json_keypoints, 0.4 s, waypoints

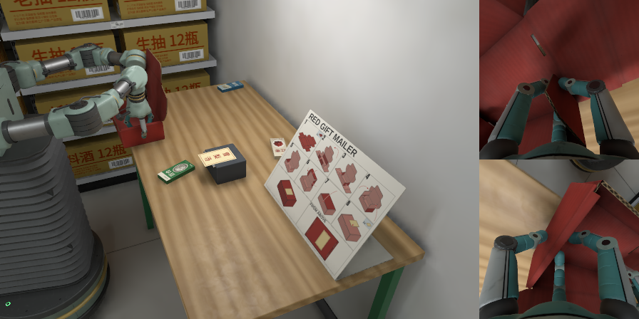R 540 49 47, -3 10 -99, -25 96 11, 35, tips 0 -29 144, 20 13 143, -21 13 144. L 506 265 16, -15 -4 -99, -23 97 0, 0, tips 0 7 142, 1 -6 140, -9 -4 144. Base. Camera 680 -1291 828, 15 80 -58, 98 -18 0
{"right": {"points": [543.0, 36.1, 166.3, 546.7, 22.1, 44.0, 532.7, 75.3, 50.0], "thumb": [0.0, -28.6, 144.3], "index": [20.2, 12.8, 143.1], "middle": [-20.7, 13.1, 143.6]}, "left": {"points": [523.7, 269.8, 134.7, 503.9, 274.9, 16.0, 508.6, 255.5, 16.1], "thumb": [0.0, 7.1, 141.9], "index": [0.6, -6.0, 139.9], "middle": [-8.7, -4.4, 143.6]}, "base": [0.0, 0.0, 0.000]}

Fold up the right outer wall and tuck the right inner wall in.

{"right": {"points": [544.4, 36.3, 164.9, 544.5, 35.4, 44.1, 537.5, 62.1, 47.1], "thumb": [0.0, -15.0, 141.3], "index": [7.9, 4.4, 139.5], "middle": [-7.5, 4.7, 139.2]}, "left": {"points": [524.4, 271.5, 117.3, 497.9, 286.6, -0.5, 507.7, 247.2, -0.7], "thumb": [0.0, -11.9, 130.3], "index": [-18.0, 10.3, 122.3], "middle": [19.8, 11.5, 119.9]}, "base": [0.0, -0.1, 0.000]}
